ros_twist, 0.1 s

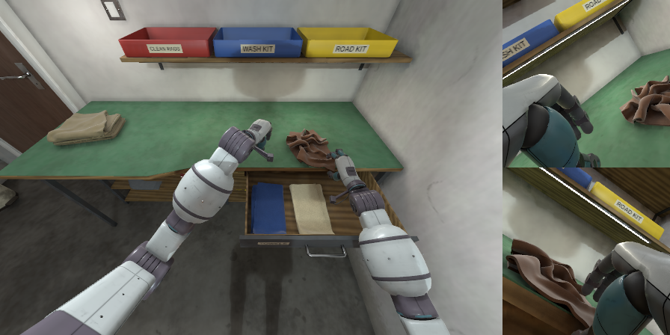R 742 -377 814, 73 1 -69, 69 0 73, 56, tips 21 19 153, 30 96 155, 6 96 154. L 762 -55 938, 43 -17 -89, -82 33 -46, 32, tips 21 -32 153, 30 -84 155, 6 -85 154. Base. Head 0 49. Camera 210 0 1402, 66 0 -75, 0 -100 0

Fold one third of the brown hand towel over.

right_twist: {linear: {x: -0.020, y: 0.000, z: 0.005}, angular: {x: 0.00, y: 0.00, z: 0.00}}
right_gripper: {position: 0.049}
right_thumb: {thumb_x: -0.001, thumb_y: 0.031, thumb_z: 0.000}
right_index: {index_x: 0.000, index_y: -0.031, index_z: 0.000}
right_middle: {middle_x: 0.000, middle_y: -0.025, middle_z: 0.000}
left_twist: {linear: {x: 0.000, y: 0.000, z: 0.000}, angular: {x: 0.00, y: 0.00, z: 0.00}}
left_gripper: {position: 0.032}
left_thumb: {thumb_x: 0.000, thumb_y: 0.000, thumb_z: 0.000}
left_index: {index_x: 0.000, index_y: 0.000, index_z: 0.000}
left_middle: {middle_x: 0.000, middle_y: 0.000, middle_z: 0.000}
cmd_vel: {linear: {x: 0.000, y: 0.000}, angular: {z: 0.00}}
head: {pan: 0.00, tilt: 0.00}
